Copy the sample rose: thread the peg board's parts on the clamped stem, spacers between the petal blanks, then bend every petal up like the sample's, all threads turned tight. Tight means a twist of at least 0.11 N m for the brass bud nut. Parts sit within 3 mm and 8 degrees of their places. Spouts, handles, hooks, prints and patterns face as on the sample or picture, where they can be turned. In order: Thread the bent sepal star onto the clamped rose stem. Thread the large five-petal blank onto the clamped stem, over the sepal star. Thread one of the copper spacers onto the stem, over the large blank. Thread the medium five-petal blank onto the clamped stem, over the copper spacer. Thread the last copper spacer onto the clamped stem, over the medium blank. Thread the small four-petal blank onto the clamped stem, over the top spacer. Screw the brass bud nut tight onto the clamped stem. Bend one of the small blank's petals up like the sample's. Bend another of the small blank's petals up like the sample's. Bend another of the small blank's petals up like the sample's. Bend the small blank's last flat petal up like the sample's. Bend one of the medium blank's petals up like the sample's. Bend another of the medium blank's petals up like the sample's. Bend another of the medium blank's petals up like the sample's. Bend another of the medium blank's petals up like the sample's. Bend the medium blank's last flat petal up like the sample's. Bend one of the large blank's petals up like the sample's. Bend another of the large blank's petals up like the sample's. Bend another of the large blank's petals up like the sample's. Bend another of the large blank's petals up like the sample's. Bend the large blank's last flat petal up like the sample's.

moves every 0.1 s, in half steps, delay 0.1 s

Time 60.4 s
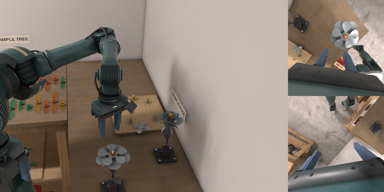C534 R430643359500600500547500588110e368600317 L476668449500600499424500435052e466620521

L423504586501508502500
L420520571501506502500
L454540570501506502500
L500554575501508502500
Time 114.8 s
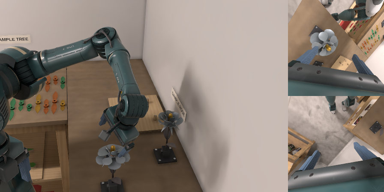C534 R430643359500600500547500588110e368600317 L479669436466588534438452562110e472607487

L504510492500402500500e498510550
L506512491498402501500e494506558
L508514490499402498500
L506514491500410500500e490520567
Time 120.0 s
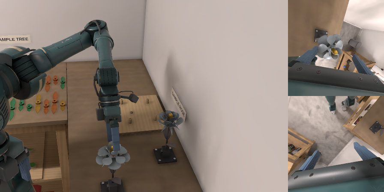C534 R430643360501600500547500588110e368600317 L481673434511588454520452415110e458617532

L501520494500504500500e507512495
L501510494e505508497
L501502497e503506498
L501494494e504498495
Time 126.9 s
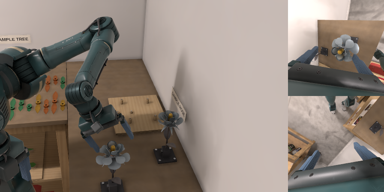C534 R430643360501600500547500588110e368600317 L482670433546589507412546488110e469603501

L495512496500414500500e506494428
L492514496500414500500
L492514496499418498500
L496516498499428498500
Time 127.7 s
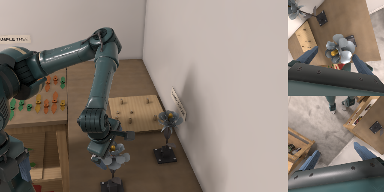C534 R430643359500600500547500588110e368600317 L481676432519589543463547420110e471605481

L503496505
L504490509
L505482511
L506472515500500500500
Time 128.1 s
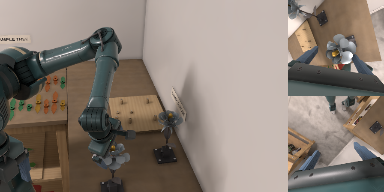C534 R430643359500600500547500588110e368600317 L481676433518589542463546419110e471605482

L507468517
L507470522
L509476523
L509484520
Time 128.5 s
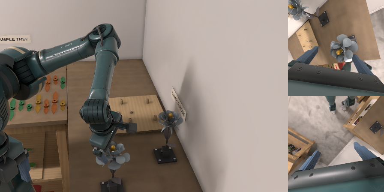C534 R430643359501600500547499588110e368600317 L482671435518589541463545419110e471603485

L506492515
hold
hold
hold
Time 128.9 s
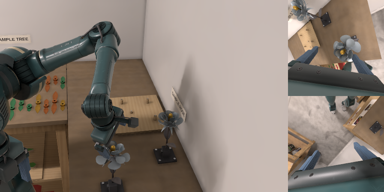C534 R430643359501600500547500588110e368600317 L482669436518589541463545419110e470602487

L500500500504498499500
L496502491504492499500
L495508486502466499500e501500470
L497510488500440500500e502506472
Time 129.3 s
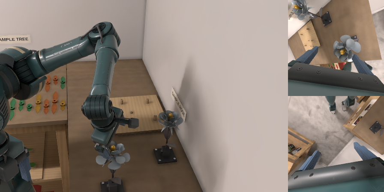C534 R430643360501600500547500588110e368600317 L482669436517589543466546418110e470602485

L502512492500424500500e506512477
L504514495500416500500
L503514493500414500500
L502512492500416500500
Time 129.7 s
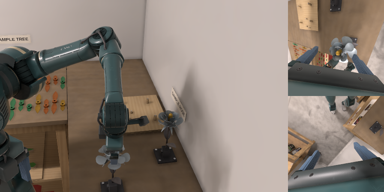C534 R430643359501600500547500588110e368599317 L482671434492589546513546412110e471604480

L503514493500420500500
L501516494499430498500
L496518501499454498500
L492514506500482500500
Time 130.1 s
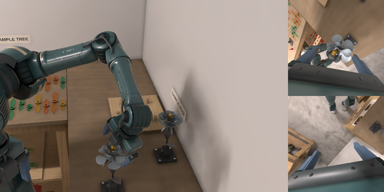C534 R430643359501600500547500588110e368600317 L482675432468589534560546435110e473609482

L493510505
L497502502
L496496505
L493490507
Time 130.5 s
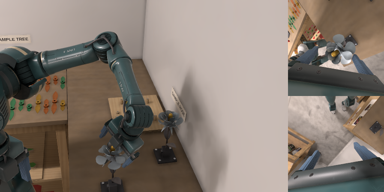C534 R430643359501600500547500588110e368600317 L481677433465589531565546440110e473609484

L491482508500500500500
L491474511
L487468513
L484468516
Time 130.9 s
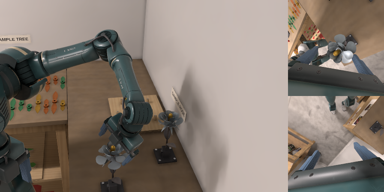C534 R430643359500600500547500588110e368600317 L481674433466589530566545440110e473608486

L482476517
L484484516
L487490513
L491496508
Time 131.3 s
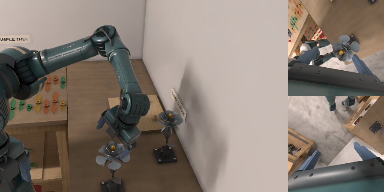C534 R430643359500600500547500588110e368600317 L479669435466589529566545440110e472605489

hold
hold
L503502498502498503500e499498488
L512506492502490503500
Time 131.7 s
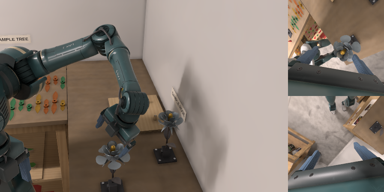C534 R430643359500600500547500588110e368600317 L478669435466589530566545440110e472605489

L521516488501462502500
L528530491500432500500
L527536494500422500500
L517534496500430500500
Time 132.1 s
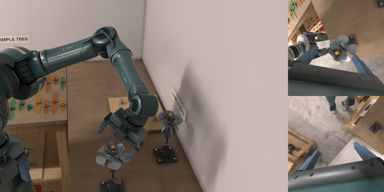C534 R430643359501600500547500588110e368600317 L482672433458589520580546461110e472608489

L501530497500456500500
L490522500
L484508501
L484492501
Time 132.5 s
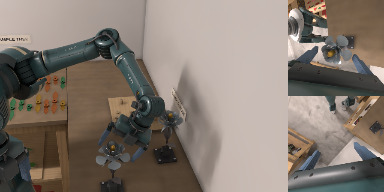C534 R430643359501600500547500588110e368600317 L483679433454589505588546490110e473611494

L488480501499500498500
L488468501
L484466501
L484472501
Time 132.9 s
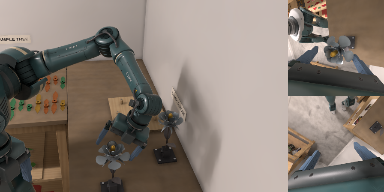C534 R430643359500600500547500588110e368600317 L482676433455589504589545490110e472609496

L487482502
hold
hold
hold
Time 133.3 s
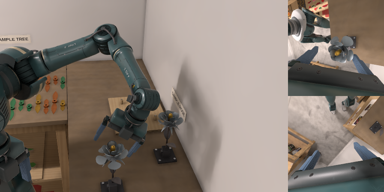C534 R430643359500600500547500588110e368600317 L480673433455589504589545490110e471608497

L504496499499504503500
L512498497501510502500
L511504495500536500500
L505508494500564500500
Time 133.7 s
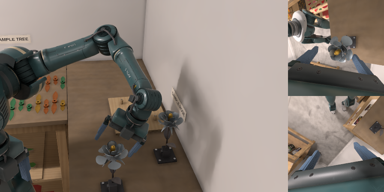C534 R430643360501600500547500588110e368600317 L481673433454589506588546487110e472608495

L502508492502580499500e503498437
L498506489502588499500e499492438
L498506489502590499500
L499508491500586500500
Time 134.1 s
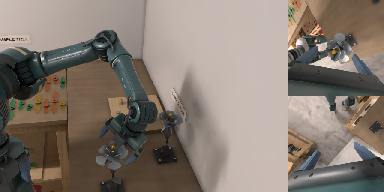C534 R430643359500600500547500588110e368600317 L482674431465589529568546442110e473608483

L498512494501578502500
L499514496500568500500
L498516504500540500500
L496514512500514500500
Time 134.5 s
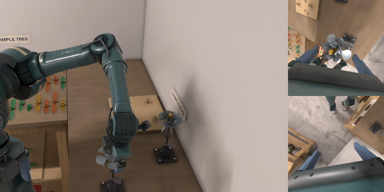C534 R430643359500600500547500588110e368600317 L482677430487589544523546414110e472608476

L499506516
L499494516
L496480512
L497468514
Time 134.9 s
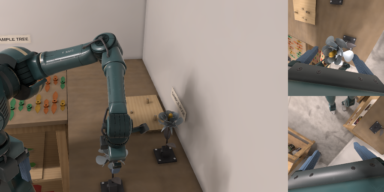C534 R430643359500600500547500588110e368600317 L481679432490589544517545413110e473608478

L497468517
L495476518
L497486514
hold
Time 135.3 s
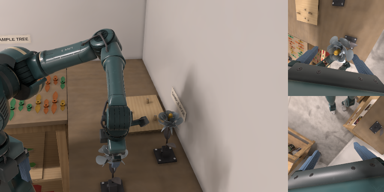C534 R430643359500600500547500588110e368600317 L481673433490589544518545412110e472606481

hold
hold
L501500497503502501500
L500502490503510501500
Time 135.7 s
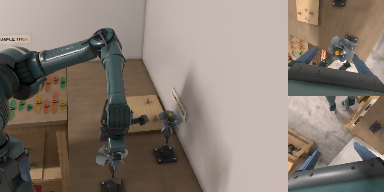C534 R430643359500600500547500588110e368600317 L481673434490589544517545412110e472605481

L498504487502536499500
L496506491502562499500
L492506496500578500500e494486502
L491506501500586500500
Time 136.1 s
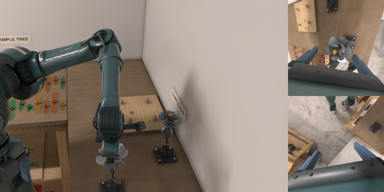C534 R430643359500600500547500588110e368600317 L481674432502589546494546412110e471605479

L491508501500590500500
L491508497500586500500
L493510497500578500500
L497514499502568499500
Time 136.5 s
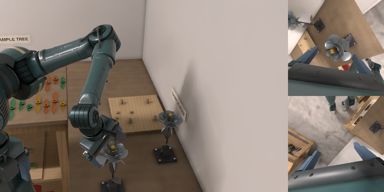C534 R430643359500600500547500588110e368600317 L478675431530589535441546434110e471603483

L505516504502540499500
L510516508501512502500
L513506508
L513494508500500500500
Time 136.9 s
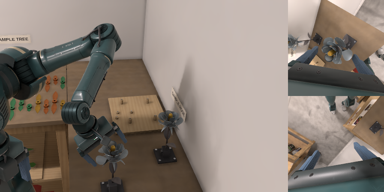C534 R430643359501600500547500588110e368600317 L479679432540589524423546456110e471604488

L512480507
L512468507e492482513
L514468510e491482511
L514476510
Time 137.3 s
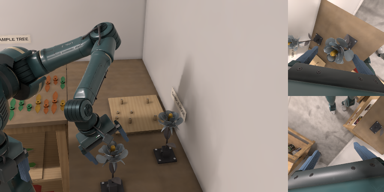C534 R429643359501600500547499588110e368600317 L480676433539589523422546457110e470603491

L512486507
hold
hold
hold
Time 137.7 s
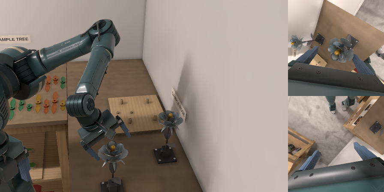C534 R430643359501600500547500588110e368600317 L481673433539589523422546457110e470602492

L497498499501502497500
L491500497501508497500
L489504498500534500500
L491506501500564500500
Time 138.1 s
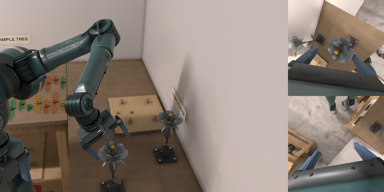C534 R430643359500600500547500588110e368600317 L481673433541589522422546459110e470602492

L495508506500580500500
L497508509500586500500e485522588
L498508511502588499500e477530598
L497508509502588499500e472540594
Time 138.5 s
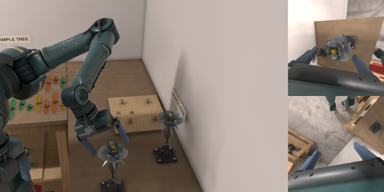C534 R430643359501600500547500588110e368600317 L479675434546589497412546507110e468606507

L497512507501580502500
L499514503501568502500
L503518498500540500500
L510516493500516500500
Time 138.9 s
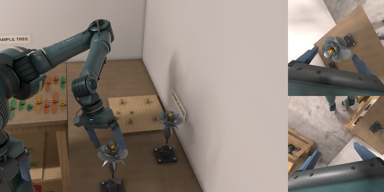C534 R430643360501600500547500588110e368600317 L478677435536589472431546555110e462615525

L512506489
L512492489
L507480493
L509468492
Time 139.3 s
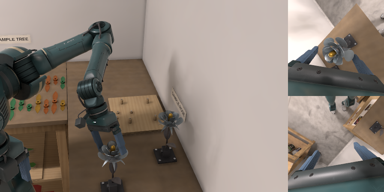C534 R430643359501600500547500588110e368600317 L480679434534589470434545560110e463616524

L512466489
L512472489
L510482490
hold
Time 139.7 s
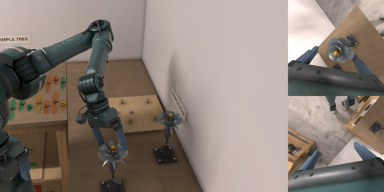C534 R430643360501600500547500588110e368600317 L481674433533589470434545561110e463614524

hold
L504494495
hold
L497496502499502498500
L491498508499508498500
